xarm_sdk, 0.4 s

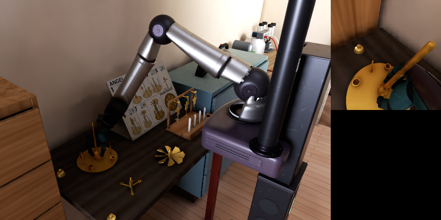R 569 269 32, -26 23 -94, 92 35 -17, 18, tips 15 24 124, 15 71 125, 7 43 72, -10 41 61, -21 39 57. Base. Camera -196 796 740, 53 -69 -49, -79 -62 2
arm.set_servo_cartesian([569.0, 269.2, 31.7, -169.7, -17.9, 107.8])
arm.set_gripper_position(162)
arm.move_thumb(14.9, 23.6, 123.9)
arm.move_index(15.2, 70.7, 125.5)
arm.move_middle(6.5, 43.0, 72.3)
arm.move_ring(-9.8, 41.1, 61.5)
arm.move_little(-21.3, 39.5, 57.3)
base.move(0.0, 0.0, 0.0)

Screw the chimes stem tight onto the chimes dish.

arm.set_servo_cartesian([570.2, 273.4, 31.7, -169.6, -17.7, 149.4])
arm.set_gripper_position(160)
arm.move_thumb(14.9, 23.6, 124.8)
arm.move_index(15.1, 70.8, 125.5)
arm.move_middle(6.5, 44.0, 74.3)
arm.move_ring(-9.8, 41.0, 64.4)
arm.move_little(-21.2, 39.4, 58.7)
base.move(0.0, -0.1, 0.0)
